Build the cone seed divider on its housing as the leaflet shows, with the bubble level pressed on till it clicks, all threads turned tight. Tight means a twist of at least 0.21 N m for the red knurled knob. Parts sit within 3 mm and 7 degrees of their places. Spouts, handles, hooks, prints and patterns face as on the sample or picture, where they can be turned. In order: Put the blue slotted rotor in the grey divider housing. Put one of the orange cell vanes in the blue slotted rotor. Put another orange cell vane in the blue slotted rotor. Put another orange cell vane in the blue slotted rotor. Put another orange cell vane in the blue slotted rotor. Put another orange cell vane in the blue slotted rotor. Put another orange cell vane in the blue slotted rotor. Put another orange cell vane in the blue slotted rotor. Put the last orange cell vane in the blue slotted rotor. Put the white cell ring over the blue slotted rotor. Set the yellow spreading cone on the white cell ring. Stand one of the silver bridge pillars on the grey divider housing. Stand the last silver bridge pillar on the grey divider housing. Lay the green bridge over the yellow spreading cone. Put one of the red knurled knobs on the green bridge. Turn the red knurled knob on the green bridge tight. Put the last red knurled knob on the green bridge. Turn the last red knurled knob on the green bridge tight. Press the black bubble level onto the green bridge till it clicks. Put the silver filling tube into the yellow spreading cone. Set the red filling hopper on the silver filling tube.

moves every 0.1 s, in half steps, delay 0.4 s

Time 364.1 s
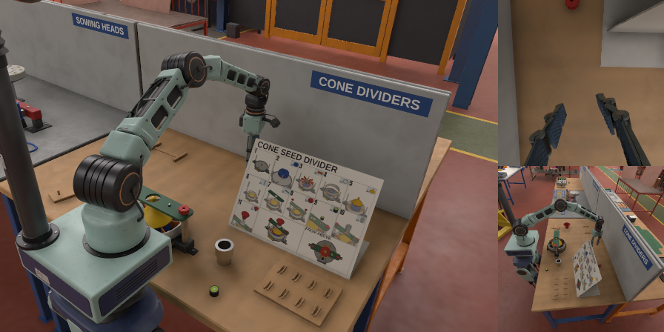C532 R518688574500600500480500402056e467590509

R593514439499474498500
R590516443499476498500
R580530450500478500500
R563540460502482499500
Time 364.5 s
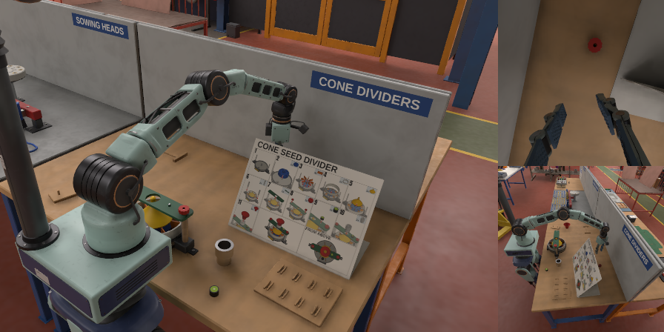C532 R537691566500600500499500400056e478596505

R539538474
R517530489499496498500
R503516501
hold
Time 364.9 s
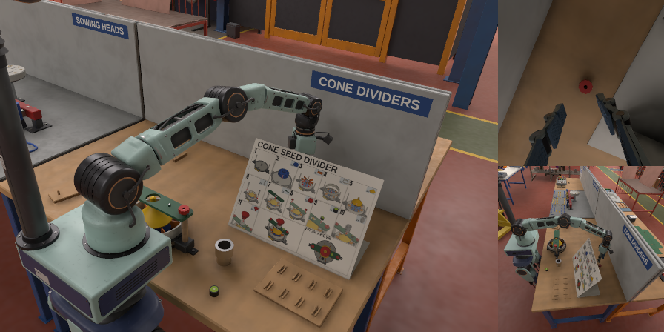C532 R555696554499600500516500401056e490604499

hold
hold
R500500500
R500502500
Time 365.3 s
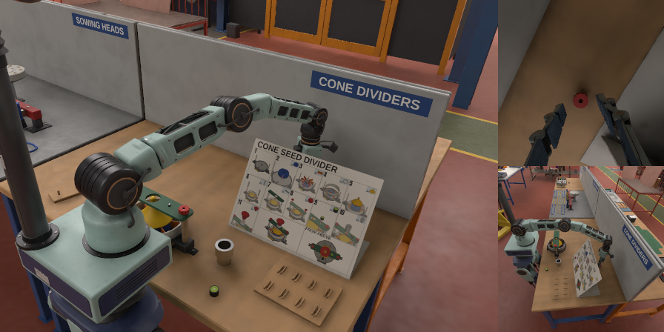C532 R559701552500600500519500402056e494610497

R497512499
R496524500
R496538502501500502500
R496546502
R497540499
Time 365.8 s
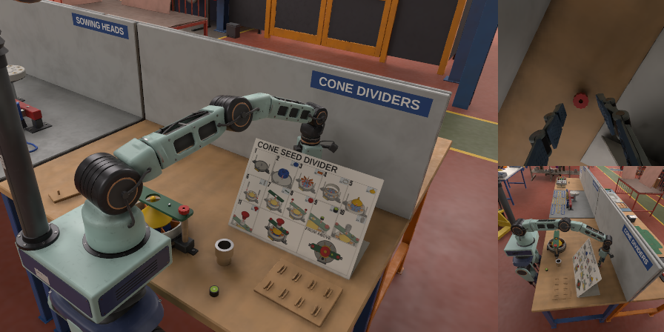C532 R559701552501600500519500402056e494610497

R500522500
hold
hold
hold
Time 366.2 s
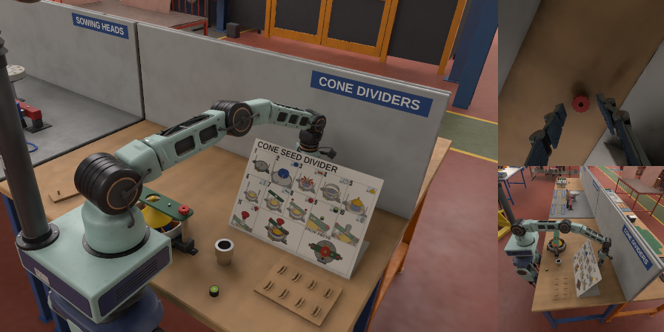C532 R558710552499600500519500402056e494614498

R500500500500500500464
hold
hold
hold
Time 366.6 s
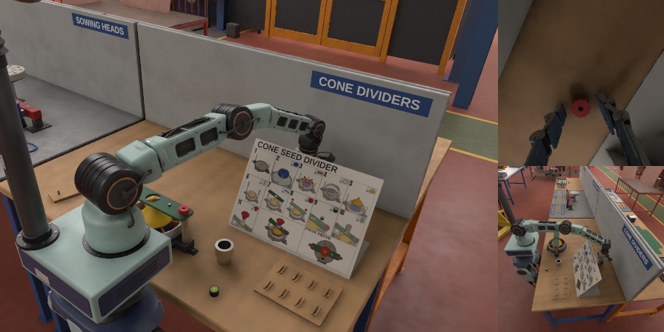C532 R558712552500600500519500402056e494615498

hold
hold
hold
hold
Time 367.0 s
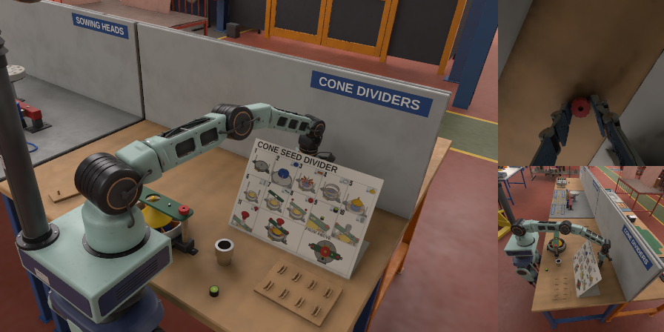C532 R558712552500600500519500402030e494615498

R500488500
R500474500
R498450501
R498432501
R500412500
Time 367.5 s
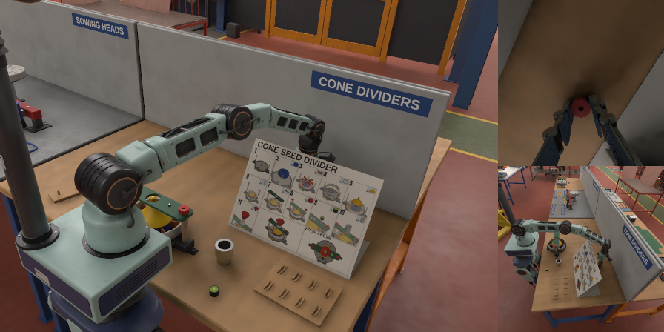C532 R558711552500600500519500402030e494615498

R499404498
R496398497
R493398495
R491398491
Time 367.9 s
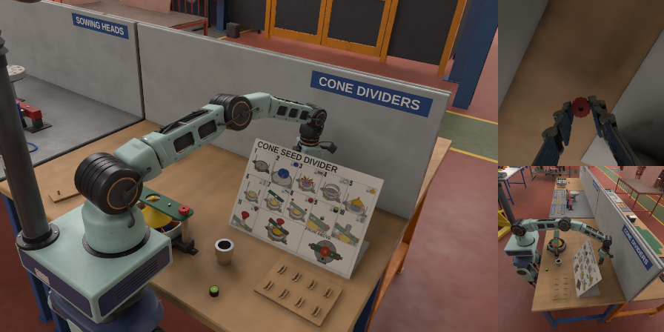C532 R558700552500600501519501402030e493608497

R489402487
R487402486
R480404483e473446491
R476402478
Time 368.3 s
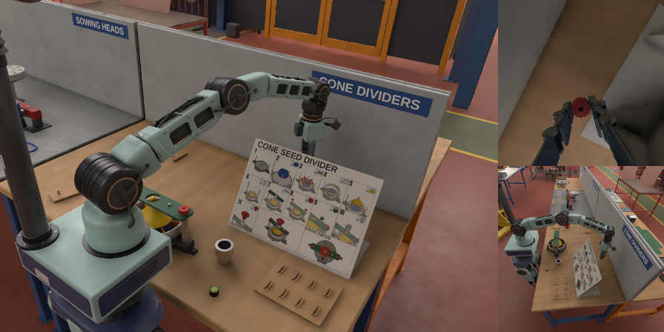C532 R557675551500600501519501402030e490594495

R472406476
R474418475
R475434477
R480460483
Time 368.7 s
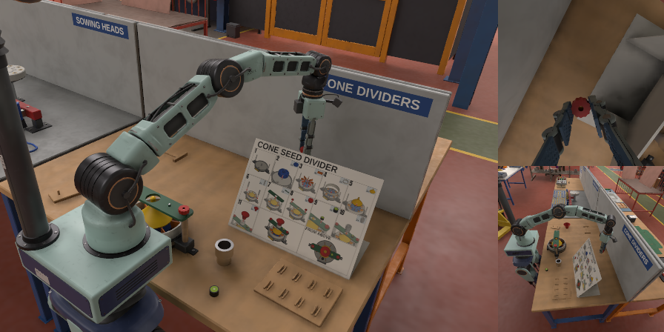C532 R554656548500600501519501402030e487584493

R488486488
R495498494
hold
R500500500
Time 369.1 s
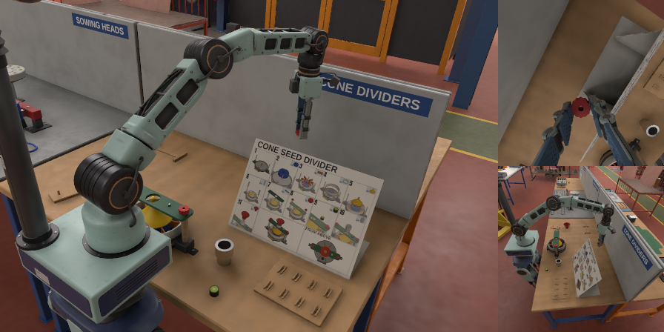C532 R548640543500600501519501402030e480572488

hold
hold
hold
B497501500
B487503500
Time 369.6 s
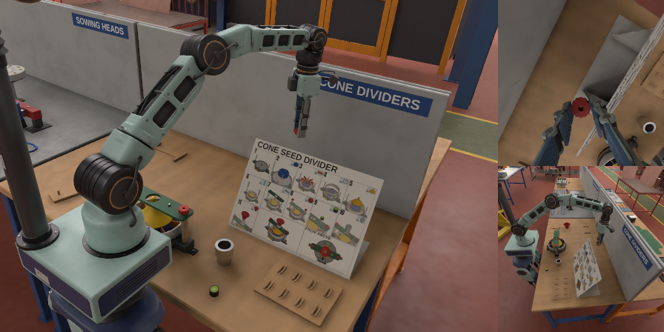C532 R547639542500600500519500402030e478569487

B473506500
B460509501
B449512501
B443514501
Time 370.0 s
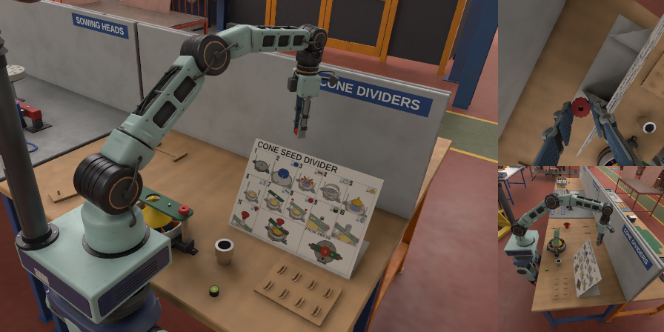C532 R546639542499600500519500402030e478569487

B441514500
B442514501
B447512501
B458510501
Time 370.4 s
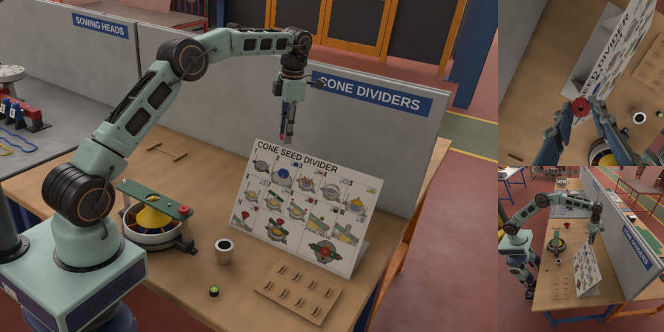C532 R530639527500600500520500402030e462569472

B470507500
B483504500
hold
hold
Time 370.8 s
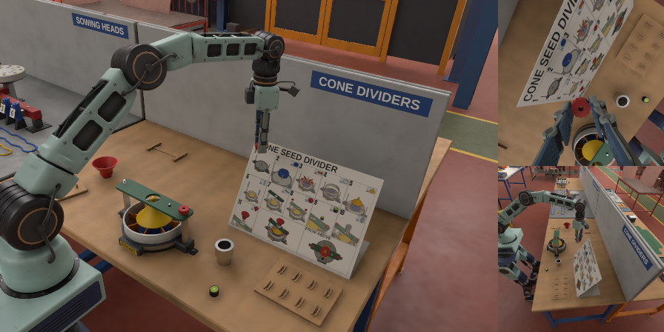C532 R513638512500600501520501402030e447569459

hold
hold
hold
hold
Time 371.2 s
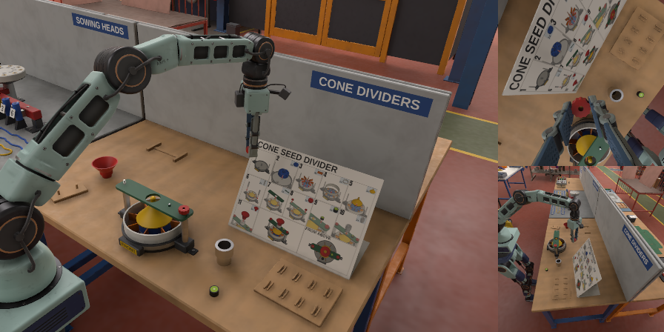C532 R509639508500600500520500402030e441569453

hold
R489502501500496500500
R478506504500490500500
R455510508500480500500
R437516513500472500500
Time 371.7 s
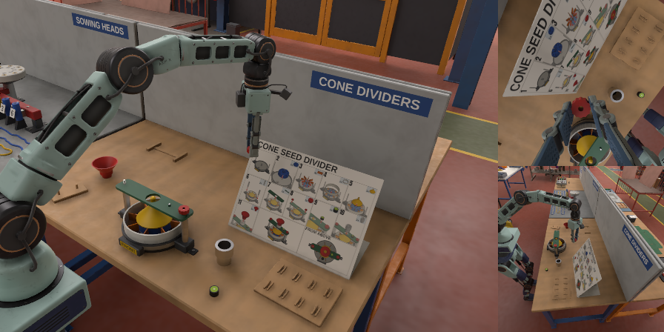C532 R509639508500600500520500402030e441569453

R426516513500466500500
R420518514500464500500
R416520514500462500500
R416520514498462501500
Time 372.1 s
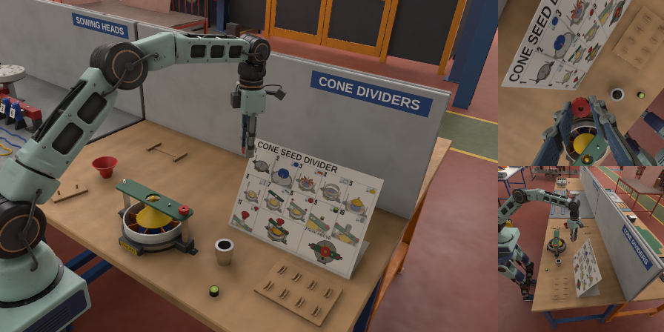C532 R502641510500600500530501405030e435563452

R416520514498462501500
R417520516500464500500
R417520516501464502500
R416520514499462503500
